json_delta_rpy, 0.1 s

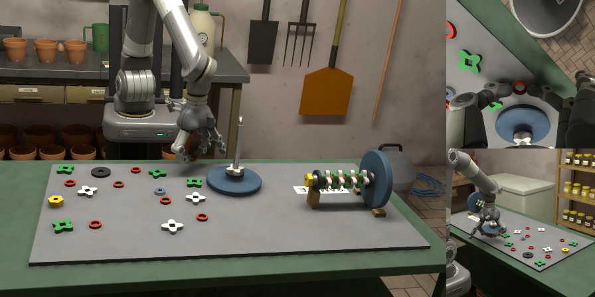R 442 166 45, 0 0 -100, -68 73 0, 24, tips 0 -26 158, 30 111 168, 0 21 160, -30 112 167. Base. Camera 1807 -28 713, -89 19 -41, 16 98 9

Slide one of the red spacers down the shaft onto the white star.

{"arm": {"position": {"x": 3.9, "y": 6.9, "z": 19.7}, "rotation": {"roll": 0.0, "pitch": -0.1, "yaw": -1.1}, "grip": 0.06, "index": {"index_x": 0.0, "index_y": -1.1, "index_z": 0.5}}}
